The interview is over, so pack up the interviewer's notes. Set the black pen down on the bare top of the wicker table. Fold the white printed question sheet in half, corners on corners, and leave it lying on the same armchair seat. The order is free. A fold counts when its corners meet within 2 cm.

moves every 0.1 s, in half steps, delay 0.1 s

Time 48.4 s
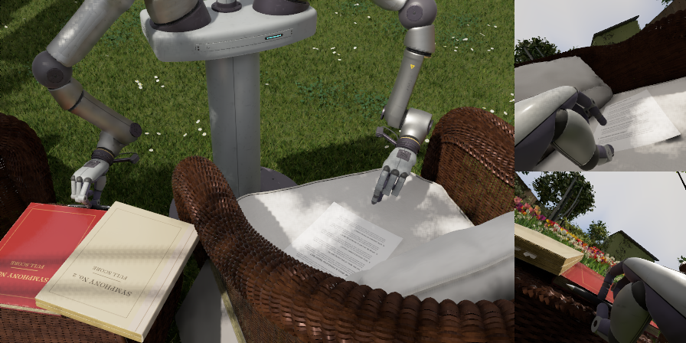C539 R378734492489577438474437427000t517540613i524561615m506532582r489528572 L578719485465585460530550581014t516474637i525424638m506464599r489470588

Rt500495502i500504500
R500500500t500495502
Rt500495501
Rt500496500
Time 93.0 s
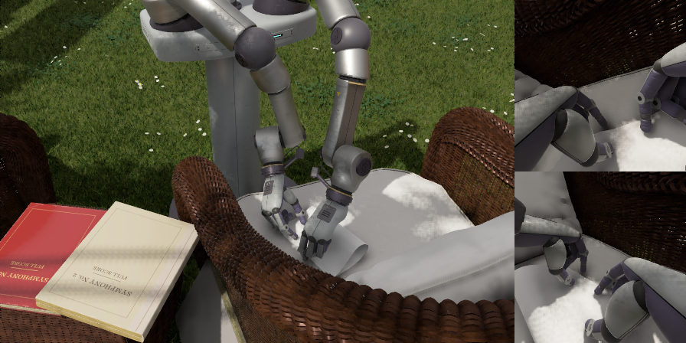C539 R522734474556578472448508415021t517521637i525580638m506536598r489530588 L532731449496600498559504580009t516470637i524427638m506464598r489469588

Ri500501501 L511466509490498515500i500501500m500500499
L523466525487496518500i500501500m500499500r500500501
Rt498502500 L537470543484492518500t500498500i500501500m500500499
Ri500502500 L545476558484488518500m500501499r500500499
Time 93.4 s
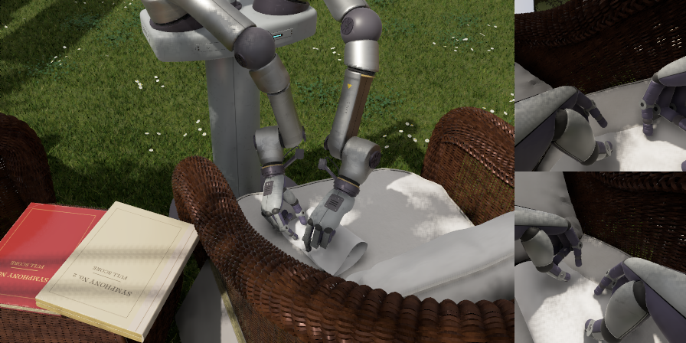C539 R522734473557578473448509415021t517521637i525580638m506536598r489530588 L534725452486598490557516581006t516468637i524428638m506464598r489469587

L546482566487486518500t500500499m500500501r500500501
L535488575488484516500t500501500i500501500r500500501
L517494581490482512500t500501500r500500501
Ri500502500 L495502583493478508500
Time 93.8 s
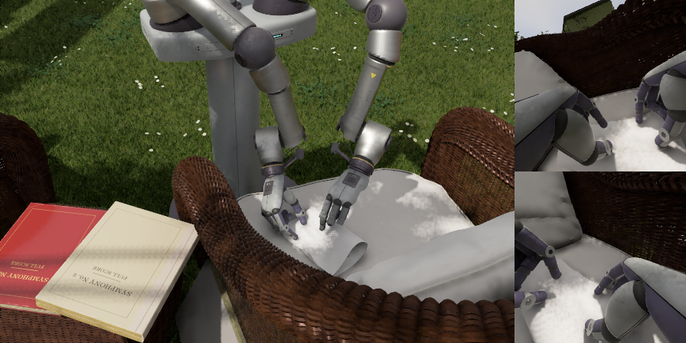C539 R522734474557578473448509415021t517521637i525581638m506536598r489530588 L543720465475594477545533583005t517468637i524430638m506464598r489469588

L477508581496478505500
L469514579500478503500
Rt497502500 L472520569500480503500
L479532545499488502500
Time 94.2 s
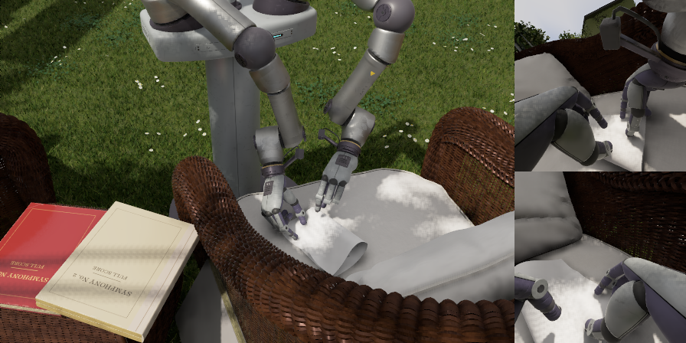C539 R522734474557578473448509415021t517521637i525581638m505536598r489530588 L539721483476592469529538588005t517468637i524430638m505464599r489469588

L490540521500496500500
L497534503
L500522500
L500510500
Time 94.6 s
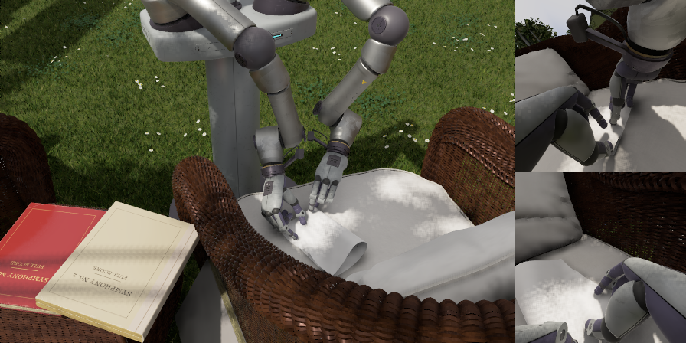C539 R522734474557578473448509415021t517521637i525581638m505536598r489530588 L537728489477591467523538589005t517468637i524430638m505464599r489469588

hold
Rt497501499
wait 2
Ri500502501
L500504497
L500506497
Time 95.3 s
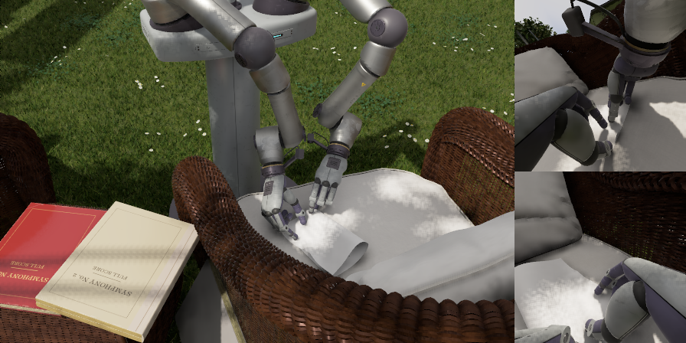C539 R523734473557578473448509415021t517521637i525581638m505536598r489530588 L537730489477592467524538589005t517468637i524430638m505464599r489469588

Rt497502500 L500504497
L501502493
L506502487
L513504479
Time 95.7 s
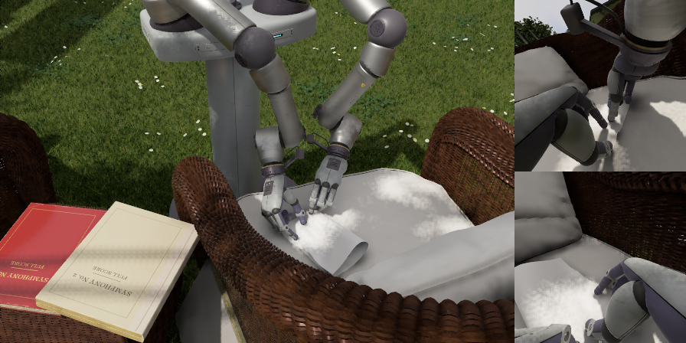C539 R522734473556578473447508415021t517521637i525581639m505536598r489530588 L537730488477592467524538589005t517468637i524430638m505464599r489469588

L519504472t498499500
Ri500502500 L523502467t497498499
L526502464
L528502461t495498499
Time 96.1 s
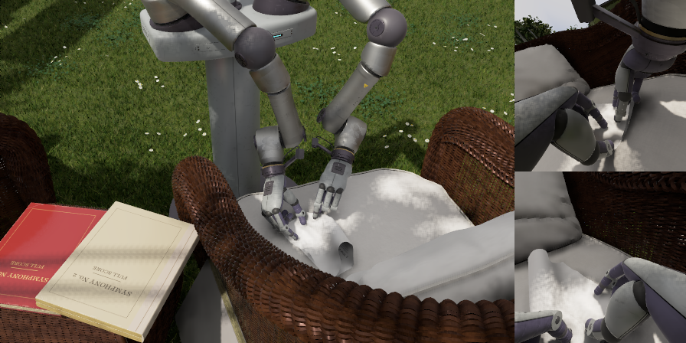C539 R523734473556578472447508415020t517522637i525581639m506536598r489530588 L540730483477592468524537590005t519468637i524430638m506464599r489469588

L530502462t495499500
Ri500502500 L531502461
Rt494500500 L531502461t494498500
Rt494499500 L530502462i500499501
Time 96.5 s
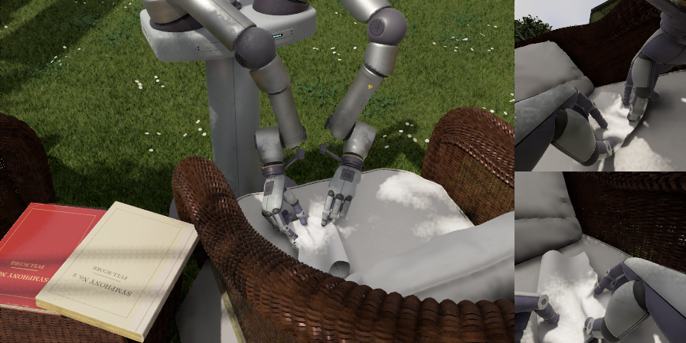C539 R523734473556578472447508416019t518523637i525581638m506536598r489530588 L544730477476592468524538590005t519468637i524431638m505464599r489469588

Ri500502500 L531502461
Rt493498499 L528502461t492498499
L531502461t492498499
Rt493498499 L530502462t491498499i500500499
